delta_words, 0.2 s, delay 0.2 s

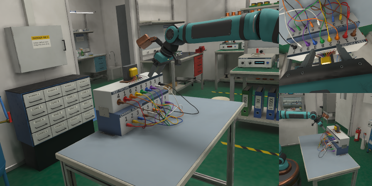R 60 205 1116, -47 81 35, -59 0 -80, 70. Camera 481, -2 26 97, 100 9 0

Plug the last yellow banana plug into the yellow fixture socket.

R right 54 up 38 near 19 tipaway 0
